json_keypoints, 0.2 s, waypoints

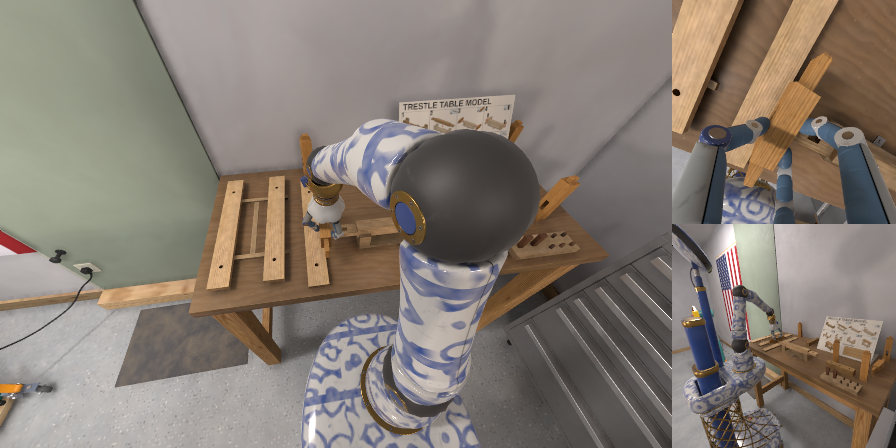R 449 105 99, 18 0 -98, 0 -100 0, 36, tips 0 -26 147, 21 15 147, -22 14 146. Base. Camera 15 140 643, 63 -9 -77, -14 -99 0
{"arm": {"points": [426.8, 104.7, 217.2, 448.9, 132.7, 99.2, 449.0, 76.8, 99.2], "thumb": [0.0, -25.7, 146.7], "index": [21.1, 14.9, 146.7], "middle": [-22.2, 14.0, 145.7]}, "base": [0.0, 0.0, 0.000]}

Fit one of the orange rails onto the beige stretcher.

{"arm": {"points": [426.5, 98.7, 202.0, 448.1, 119.5, 84.0, 448.1, 78.3, 84.0], "thumb": [0.0, -6.7, 138.0], "index": [17.2, 1.8, 142.8], "middle": [-19.7, 2.1, 142.4]}, "base": [0.2, 0.1, 0.000]}
